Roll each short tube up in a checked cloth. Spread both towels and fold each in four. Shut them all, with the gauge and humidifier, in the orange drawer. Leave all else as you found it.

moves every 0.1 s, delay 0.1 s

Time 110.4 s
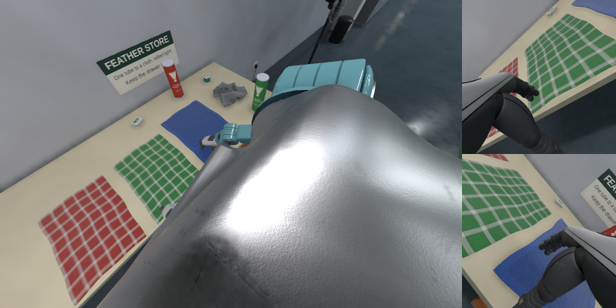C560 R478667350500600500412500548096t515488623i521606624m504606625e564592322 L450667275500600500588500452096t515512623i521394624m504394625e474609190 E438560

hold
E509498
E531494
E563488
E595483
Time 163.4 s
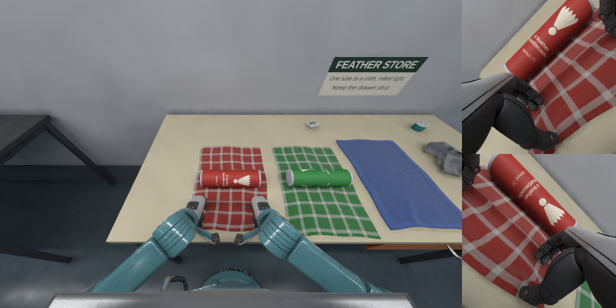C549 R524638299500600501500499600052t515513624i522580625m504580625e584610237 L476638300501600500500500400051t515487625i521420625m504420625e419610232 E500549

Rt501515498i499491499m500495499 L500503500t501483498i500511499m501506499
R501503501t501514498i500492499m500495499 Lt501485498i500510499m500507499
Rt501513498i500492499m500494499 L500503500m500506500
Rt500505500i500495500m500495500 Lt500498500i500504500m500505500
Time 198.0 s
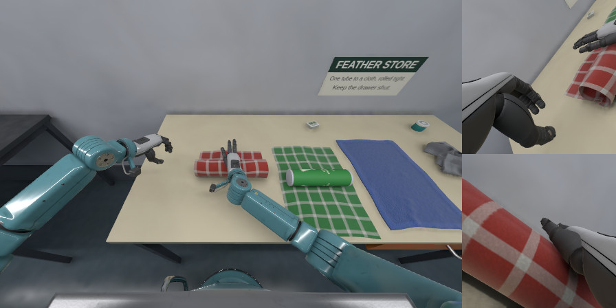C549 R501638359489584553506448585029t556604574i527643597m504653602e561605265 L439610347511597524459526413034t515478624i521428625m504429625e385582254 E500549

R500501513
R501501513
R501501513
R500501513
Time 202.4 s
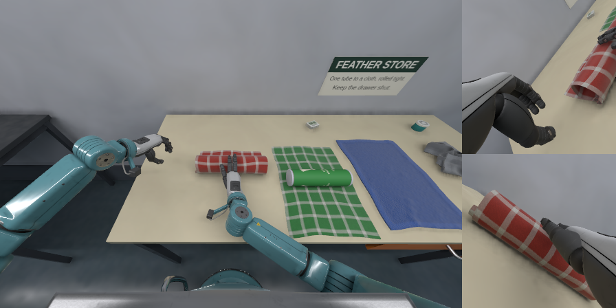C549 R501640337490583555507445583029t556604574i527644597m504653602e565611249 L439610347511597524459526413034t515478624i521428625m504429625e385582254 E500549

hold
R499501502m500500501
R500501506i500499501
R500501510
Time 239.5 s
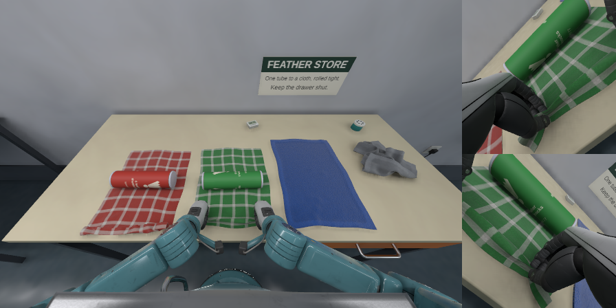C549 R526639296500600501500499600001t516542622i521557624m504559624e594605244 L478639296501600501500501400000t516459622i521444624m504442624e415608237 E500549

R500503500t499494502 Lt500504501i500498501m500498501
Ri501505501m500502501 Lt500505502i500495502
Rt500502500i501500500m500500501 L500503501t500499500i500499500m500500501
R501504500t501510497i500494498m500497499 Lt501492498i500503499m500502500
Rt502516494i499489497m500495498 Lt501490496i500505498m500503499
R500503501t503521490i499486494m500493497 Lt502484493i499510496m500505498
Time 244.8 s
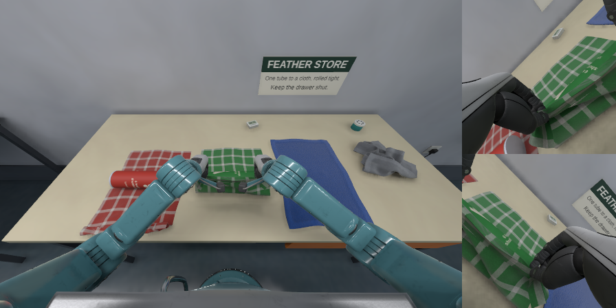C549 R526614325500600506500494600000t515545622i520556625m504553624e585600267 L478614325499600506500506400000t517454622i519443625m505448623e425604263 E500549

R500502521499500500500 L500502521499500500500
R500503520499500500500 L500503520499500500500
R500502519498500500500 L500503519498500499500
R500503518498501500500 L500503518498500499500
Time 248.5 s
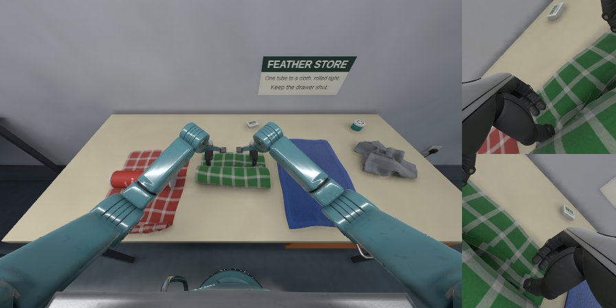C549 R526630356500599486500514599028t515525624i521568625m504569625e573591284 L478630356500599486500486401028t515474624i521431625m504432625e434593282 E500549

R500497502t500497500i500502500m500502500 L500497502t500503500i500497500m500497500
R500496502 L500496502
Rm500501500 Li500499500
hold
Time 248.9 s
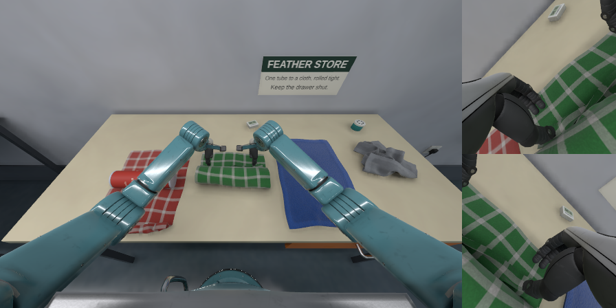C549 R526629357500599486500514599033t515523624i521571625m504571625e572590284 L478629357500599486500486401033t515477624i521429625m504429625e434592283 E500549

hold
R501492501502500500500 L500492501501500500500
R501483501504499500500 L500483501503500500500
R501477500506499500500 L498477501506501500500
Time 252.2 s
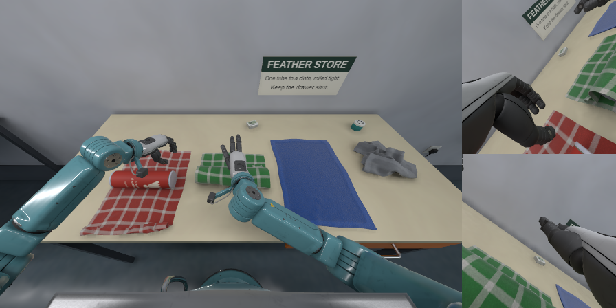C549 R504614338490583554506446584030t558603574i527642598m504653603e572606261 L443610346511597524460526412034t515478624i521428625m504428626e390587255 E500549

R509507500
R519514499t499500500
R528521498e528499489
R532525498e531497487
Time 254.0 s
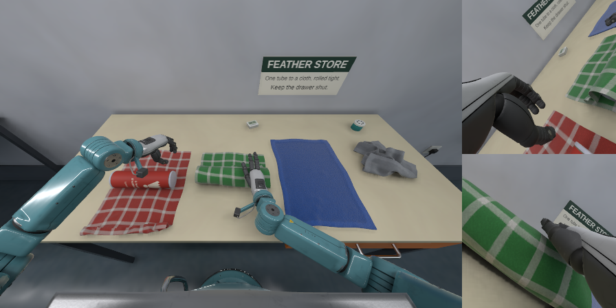C549 R522637337490583555507446584030t555603575i527643596m505653602e587606251 L443610346511597524460526412034t515478624i521428625m504428626e390587255 E500549

R500503500
R500504500
R500503500
R500504500
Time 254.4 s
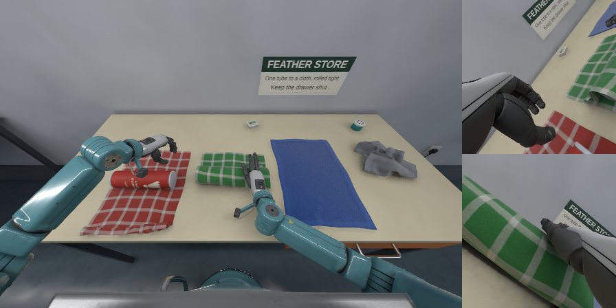C549 R522639337490583555507446584030t555603575i527643596m505653602e587606251 L443610346511597524460526412034t515478624i521428625m504428626e390587255 E500549

R500504500
R500504500
R500504500
R500504500t501500500
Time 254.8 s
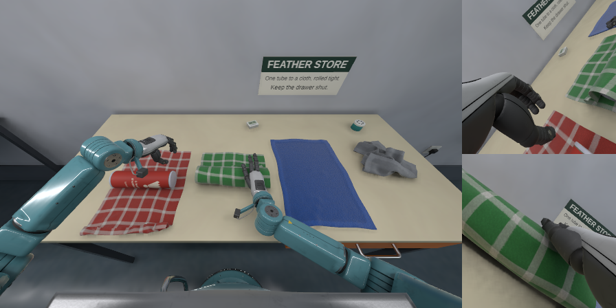C549 R522640337490583555507446584029t555604574i527643596m505653602e587606251 L443610346511597524460526412034t515478624i521428625m504428626e390587255 E500549

R500500500
Rt501500501
Rt500499502
hold
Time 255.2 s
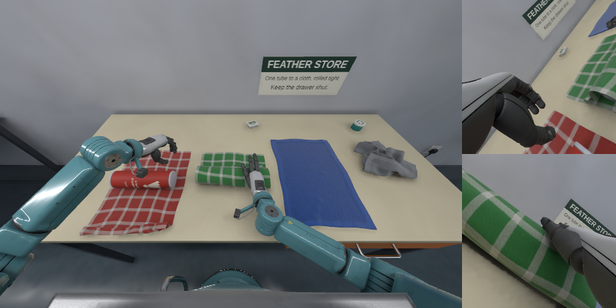C549 R522640337490583555507446584029t557604574i527643596m505653602e587606250 L443610346511597524460526412034t515478624i521428625m504428626e390587255 E500549

Rt500499501
hold
Rt499500501
hold
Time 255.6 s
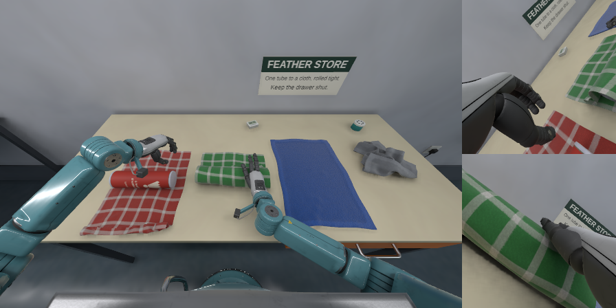C549 R522640337490583555507446584030t556604574i527643596m505653602e587606250 L443610346511597524460526412034t515478624i521428625m504428626e390587255 E500549

R500502498
R500502494
R500502491
R500502489t500500501
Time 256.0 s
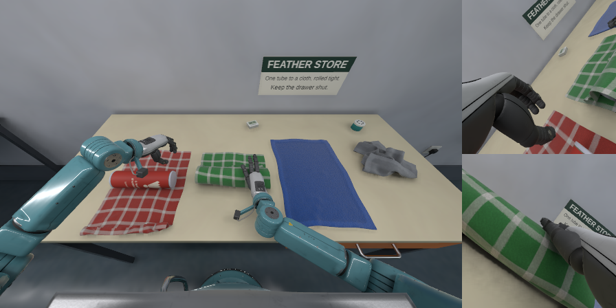C549 R522640336489583555507446584029t556604574i527643596m505653602e587607250 L443610346511597524460526412034t515478624i521428625m504428626e390587255 E500549

R500502488
R500502487t499500501
R500502487t498501500
R500502487t499500500
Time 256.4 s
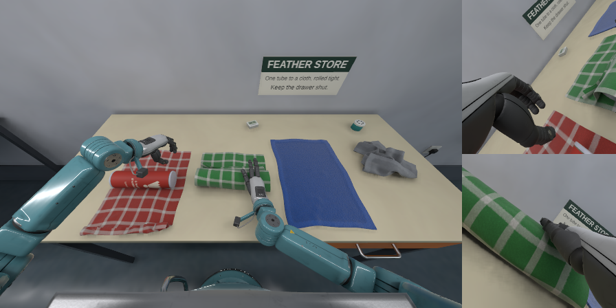C549 R522640331490583555507446584030t556604575i527643596m505653602e588607246 L443610346511597524460526412034t515478624i521428625m504428626e390587255 E500549

R500502488
R499502488t500499501
R499502487t500500501
R499502487
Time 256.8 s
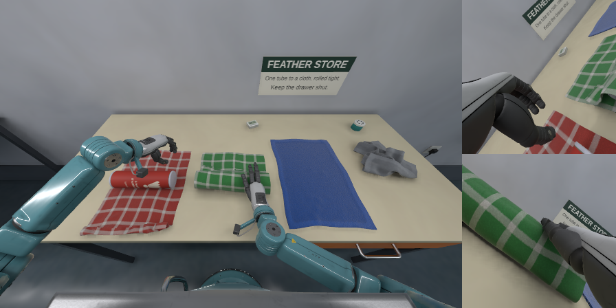C549 R521641325490583555507446584029t555604574i527643596m505653602e588608242 L443610346511597524460526412034t515478624i521428625m504428626e390587255 E500549

R499502488
R500502488
R500502488
R499502488
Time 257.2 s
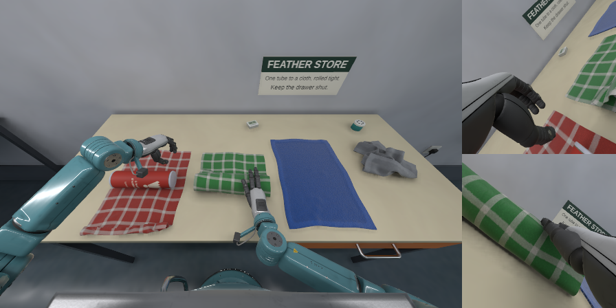C549 R521641320489583555507446584029t555604574i527643596m505653602e589608239 L443610346511597524460526412034t515478624i521428625m504428626e390587255 E500549

R499501488
R499501487
R499502487i500500501
R499503487m499500501
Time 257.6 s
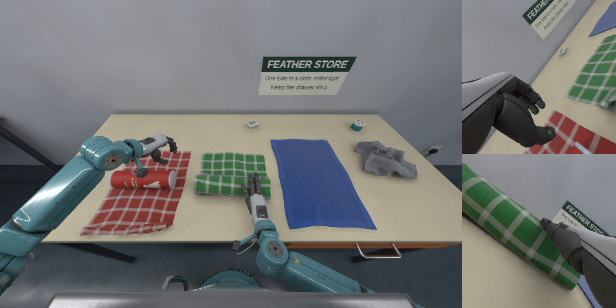C549 R521642314490583555507446584030t555604575i527644596m505654601e590608235 L443610346511597524460526412034t515478624i521428625m504428626e390587255 E500549

R500502488
R500503487m500497503
R499503487i500497503m500497503
R499503487i500497504m500496504
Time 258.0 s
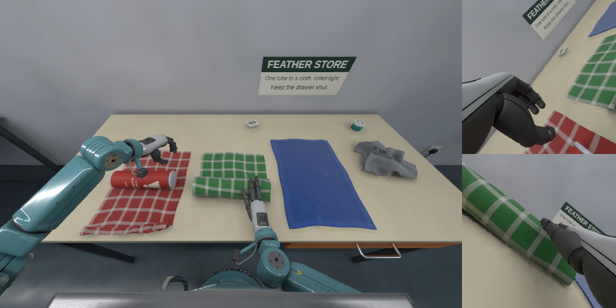C549 R521642309490583556507445583032t555604575i527645595m504655599e590608231 L443610346511597524460526412034t515478624i521428625m504428626e390587255 E500549

R500503487m500496505
R500503487i499496505
R499503490m499495506
hold
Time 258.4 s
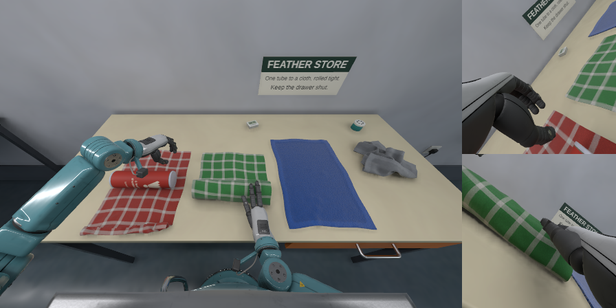C549 R520642304490582556507445583031t555604575i527645595m505656599e591608227 L443610346511597524460526412034t515478624i521428625m504428626e390587255 E500549

Ri499495505m499494507
R500504500m500494507
Ri500495505m500494507
Rm500493507
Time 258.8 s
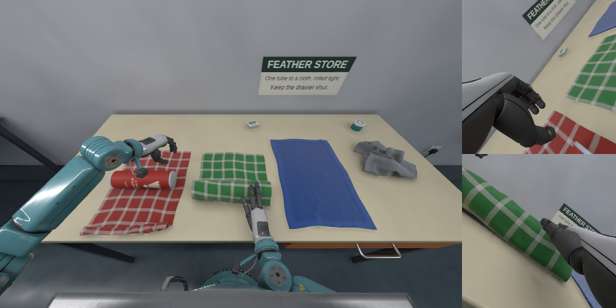C549 R520641303490582556507444583031t555604575i526644596m504655600e591608227 L443610346511597524460526412034t515478624i521428625m504428626e390587255 E500549

Rm500493507
Rm500493507
hold
Rm500493508
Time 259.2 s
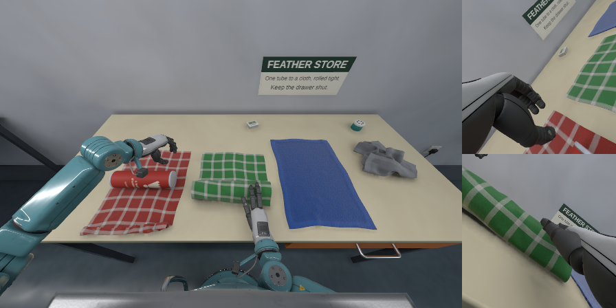C549 R520641303490582557507444582030t555604575i527643597m504654601e591608227 L443610346511597524460526412034t515478624i521428625m504428626e390587255 E500549

hold
R500504502
R500504505
R501503510i500496505
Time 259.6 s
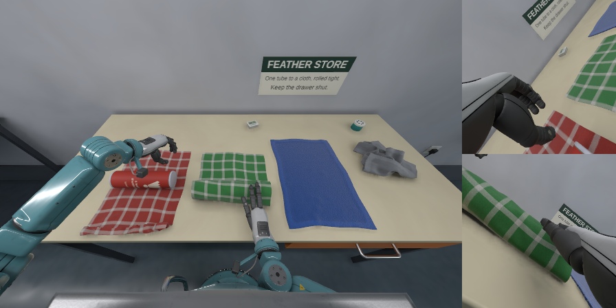C549 R520641304490582557507444582030t555604575i527643597m504654601e591608227 L443610346511597524460526412034t515478624i521428625m504428626e390587255 E500549

R501503515
R501502517
R500502515
R501502514
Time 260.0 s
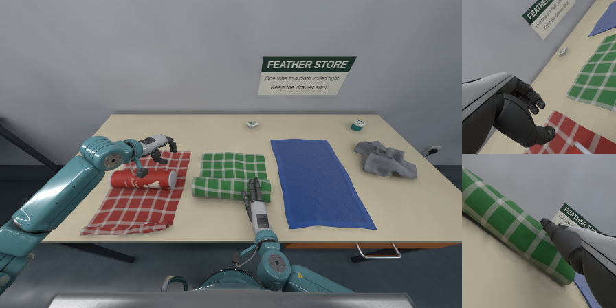C549 R521641309490582556507444583028t555604575i527642598m505652604e590608230 L443610346511597524460526412034t515478624i521428625m504428626e390587255 E500549

R501502514i499498502m500496504
R501502514m500497503
R500502514m500498502
R501501514i500499500m500499501
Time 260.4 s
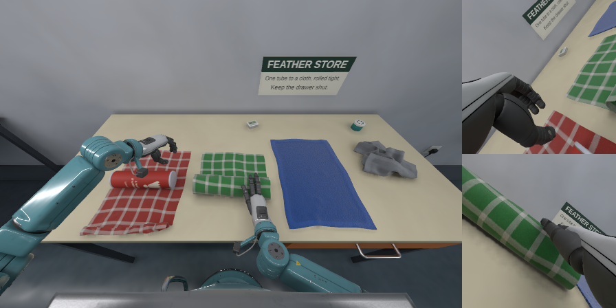C549 R521641315490583555507445583027t555604575i527641599m505650606e589608233 L443610346511597524460526412034t515478624i521428625m504428626e390587255 E500549

R501501514i500500499m499500500
R500501514i500501499m500501499
R500500513i500502498
R501500514i500502498m500502498
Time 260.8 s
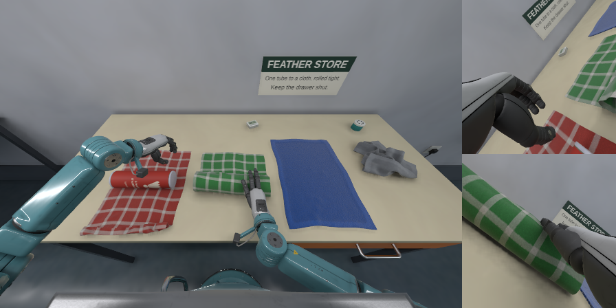C549 R521641321490583555507446584027t555604575i527642598m504650605e588608236 L443610346511597524460526412034t515478624i521428625m504428626e390587255 E500549

R501501514m500503497
R500501513
R500501513
R501501513
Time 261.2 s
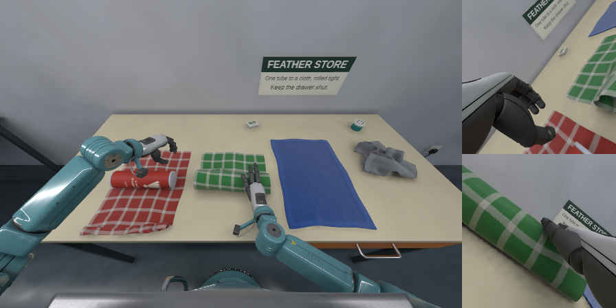C549 R521641326489583555507446584029t555604574i527643597m504653602e587609240 L443610346511597524460526412034t515478624i521428625m504428626e390587255 E500549

R501501513
R500501514t501499501
R500501514
R500501513
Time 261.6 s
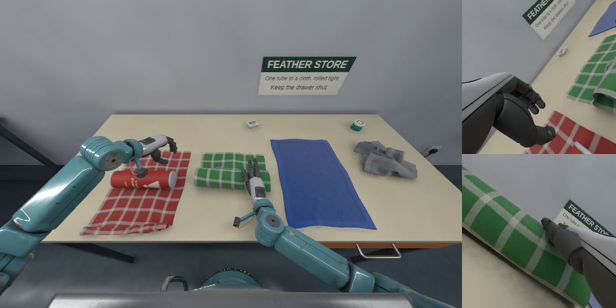C549 R521640332489583555508446584029t555605574i527643597m504653602e586608243 L443610346511597524460526412034t515478624i521428625m504428626e390587255 E500549

R501501513
R501501513
R500502514
R500502513t501499502
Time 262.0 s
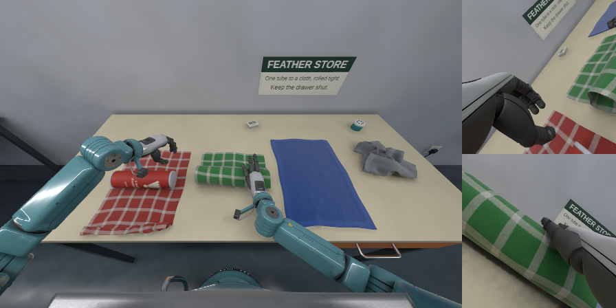C549 R522640338489583555508446584029t556604574i527643597m504653602e585608247 L443610346511597524460526412034t515478624i521428625m504428626e390587255 E500549

R500501513
R501501513
R501501513t498499502
R501501513t496500502
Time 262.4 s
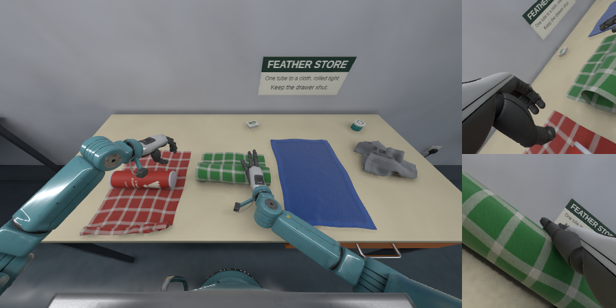C549 R522639343489583555507446584030t557603574i527643597m504653602e583608250 L443610346511597524460526412034t515478624i521428625m504428626e390587255 E500549

R501501513t495501501
R501501514t499500500
R501501514t498500500
R500501513t501499499
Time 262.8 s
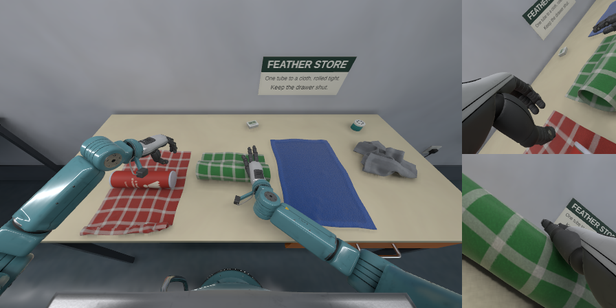C549 R522639349489583555507446584029t553604576i527643597m504653602e582607254 L443610346511597524460526412034t515478624i521428625m504428626e390587255 E500549

R500501513t502499499
R500501513t502500499
R500502513
R500502513
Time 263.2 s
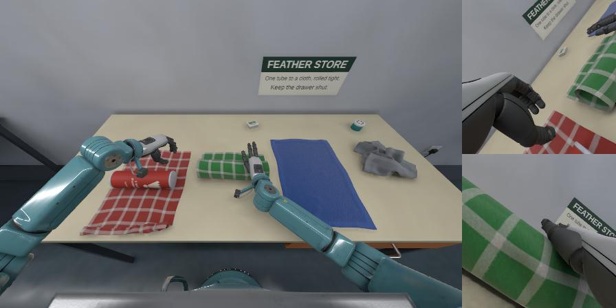C549 R522638354489583554507446584030t554603574i527643597m504653602e580606258 L443610346511597524460526412034t515478624i521428625m504428626e390587255 E500549

R501502513t501500500
R501502513
R501502514t502500500
R501502513t502500500
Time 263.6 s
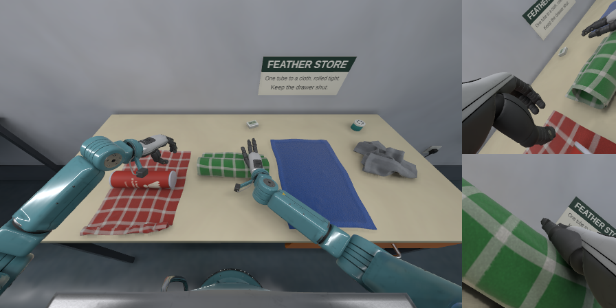C549 R522638360489583554507446584030t555604574i527643597m504653602e578605261 L443610346511597524460526412034t515478624i521428625m504428626e390587255 E500549

R501502513
R501502513
R501501513t501500500
R501502513
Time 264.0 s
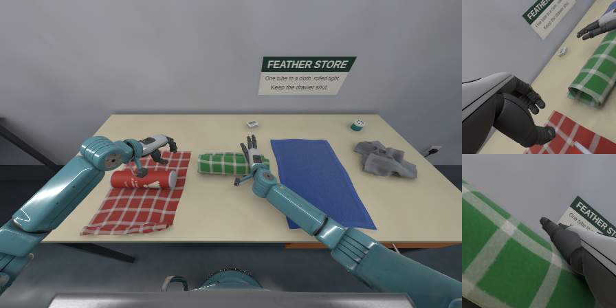C549 R523638365489583554507446584030t557603574i527643597m504653602e576604265 L443610346511597524460526412034t515478624i521428625m504428626e390587255 E500549

R501502513t499500500
R501502510t497501500
hold
Rt499501500
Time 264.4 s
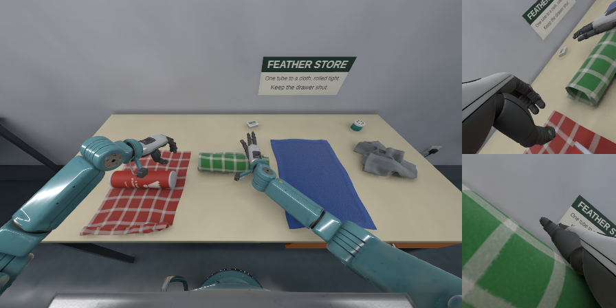C549 R523638370490584554507447584030t557604574i527643597m504653602e574602269 L443610346511597524460526412034t515478624i521428625m504428626e390587255 E500549

Rt499500500
hold
R501503499t500500501 B501500500
R501503496 B504500500
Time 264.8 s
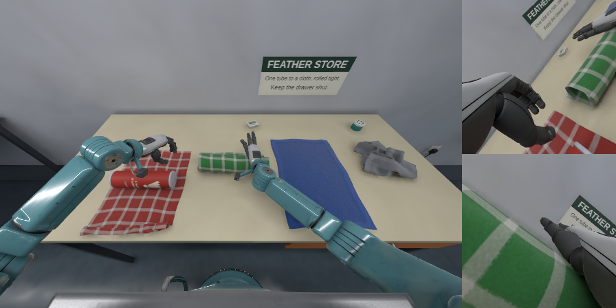C549 R523638370489584554507447584030t556603574i527643597m504653602e574602269 L443610346511597524460526412034t515478624i521428625m504428626e390587255 E500549

R501503493 B507500500
R501503491t499500500 B510500500
R500503488 B512500500
R500503486 B513500500
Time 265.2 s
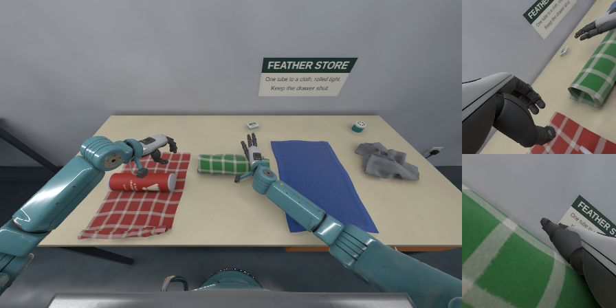C549 R523638367489584554507446584029t555604575i527643597m504653602e575603266 L443610346511597524460526412034t515478624i521428625m504428626e390587254 E500549

R500503486 B513500500
R500503487 B512500500
R500503489t501500499 B510500500
R501503492 B507500500
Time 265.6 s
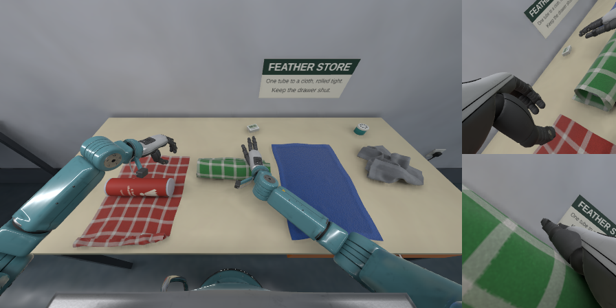C549 R523638361489584554507447584029t555604575i527643597m504653602e577605262 L443610346511597524460526412034t515478624i521428625m504428626e390587254 E500549

R500503495 B504500500
R500503497
hold
hold
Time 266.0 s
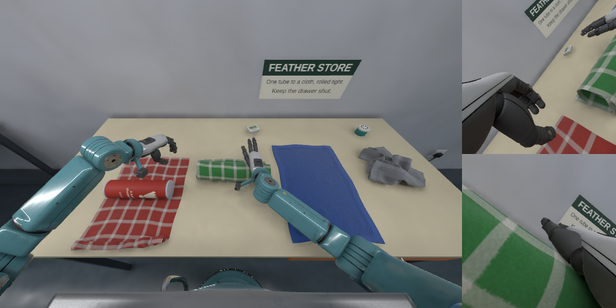C549 R523638360489584554507447584029t556604574i527643597m504653602e578605261 L443610346511597524460526412034t515478624i521428625m504428626e390587255 E500549

hold
Rt500500501
hold
hold
R500500500500500500500
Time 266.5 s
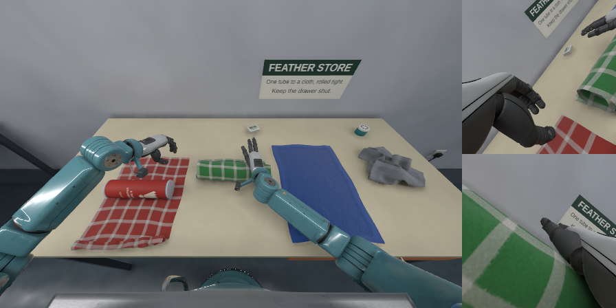C549 R523638360489584554507447584029t556604574i527643597m504653602e578605261 L443610346511597524460526412034t515478624i521428625m504428626e390587255 E500549

L503501499501499499500
Rt501500500 L508501495503496498500
L515502490505493497500
Rt501500500 L522503486506490496500
